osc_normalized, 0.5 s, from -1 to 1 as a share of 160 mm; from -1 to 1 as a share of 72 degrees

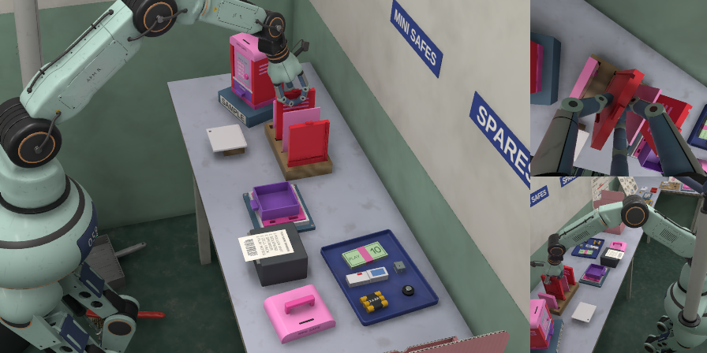R 557 406 968, 33 10 -94, 32 -95 1, 6, tips 0 -16 145, 3 7 144, -7 7 142. Base. Camera 561 -1177 2057, -4 75 -65, 100 6 0

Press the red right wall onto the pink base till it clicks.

[0.015, -0.062, 0.649, 0.000, 0.020, 0.011, 0.45, 0.000, 0.000, 0.000, 0.007, -0.008, 0.008, 0.006, -0.002, -0.008, 0.000, 0.000, 0.000]
